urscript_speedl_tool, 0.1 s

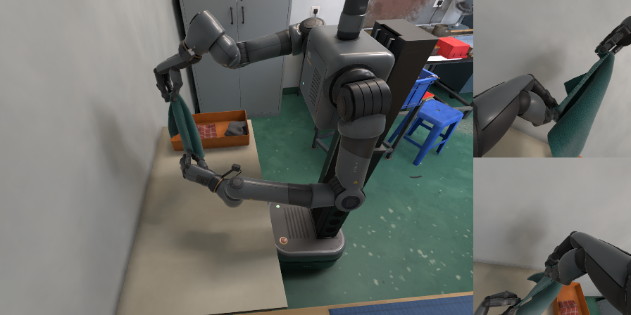R -219 359 622, -15 98 -13, -95 -11 30, 1, tips 16 36 124, 24 53 125, 6 55 125, -13 47 121. L -195 577 593, -39 -2 92, 85 38 37, 0, tips 14 -38 124, 24 -51 125, 6 -49 124, -13 -48 121. Base. Camera 780, -3 71 70, 100 4 0

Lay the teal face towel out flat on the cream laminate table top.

speedl(in_tool([-0.012, 0.008, 0.001, 0.01, 0.01, -0.04]), a=5) # right
rq_move(255) # right
set_thumb([0.000, 0.000, 0.000]) # right
set_index([0.000, 0.000, 0.000]) # right
set_middle([0.000, 0.000, 0.000]) # right
set_ring([0.000, 0.000, 0.000]) # right
speedl(in_tool([0.005, -0.009, -0.010, -0.05, -0.11, 0.02]), a=5) # left
rq_move(255) # left
set_thumb([0.000, 0.000, 0.000]) # left
set_index([0.000, 0.000, 0.000]) # left
set_middle([0.000, 0.000, 0.000]) # left
set_ring([0.000, 0.000, 0.000]) # left
set_base([0.000, 0.000, 0.00])
